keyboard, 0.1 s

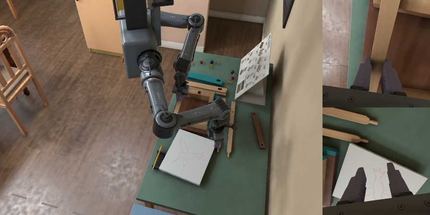R 261 1292 876, 5 100 4, 18 3 -98, 42. L 90 1361 1248, 0 100 0, 96 0 -28, 23. Base. Camera 1464, -2 75 66, 100 2 0

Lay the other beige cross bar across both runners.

L> f4 x23
